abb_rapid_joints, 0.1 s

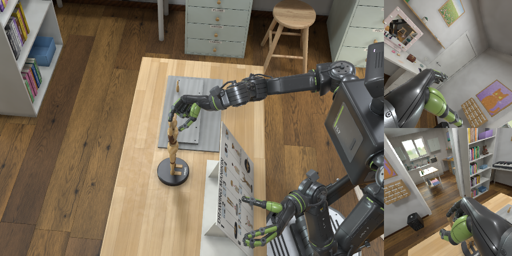R joints 78 10 -42 83 11 -99 109, 675 -91 424, 67 39 -64, 51 -86 1, 20, tips 15 22 124, 15 71 125, 7 44 74, -10 40 66, -21 39 59. L joints 43 26 -9 127 -14 -83 113, 555 306 485, 98 -22 2, -22 -97 -9, 96, tips 15 12 123, 21 -106 124, 4 -106 125, -13 -107 122, -28 -104 102. Torso joints 476. Base. Camera 839 824 1599, -14 -60 -79, -98 20 3
T_ROB_R: MoveAbsJ [78.3,10.2,-41.9,83.4,10.6,-98.8,108.5], vmax, fine, tool0;
T_ROB_R: g_MoveTo 20.1;
T_ROB_R: Set_thumb [14.9,22.3,124.1];
T_ROB_R: Set_index [14.9,71.2,124.8];
T_ROB_R: Set_middle [6.5,43.5,74.0];
T_ROB_R: Set_ring [-10.2,40.3,66.1];
T_ROB_R: Set_little [-21.1,39.2,59.5];
T_ROB_L: MoveAbsJ [43.5,25.7,-9.5,127.3,-13.8,-82.9,113.0], vmax, fine, tool0;
T_ROB_L: g_MoveTo 96.0;
T_ROB_L: Set_thumb [15.0,12.0,123.1];
T_ROB_L: Set_index [21.1,-105.7,124.2];
T_ROB_L: Set_middle [4.0,-106.2,125.3];
T_ROB_L: Set_ring [-12.6,-106.9,121.5];
T_ROB_L: Set_little [-28.1,-104.4,102.2];
Set_torso [476.2];
Set_base [0.0,0.0,0.0];

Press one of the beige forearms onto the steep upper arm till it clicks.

T_ROB_R: MoveAbsJ [78.0,10.2,-42.0,83.5,10.4,-98.7,108.7], vmax, fine, tool0;
T_ROB_R: g_MoveTo 19.9;
T_ROB_R: Set_thumb [15.0,22.4,124.1];
T_ROB_R: Set_index [15.0,71.6,124.9];
T_ROB_R: Set_middle [6.5,43.7,74.0];
T_ROB_R: Set_ring [-10.3,40.6,66.1];
T_ROB_R: Set_little [-20.7,39.1,59.4];
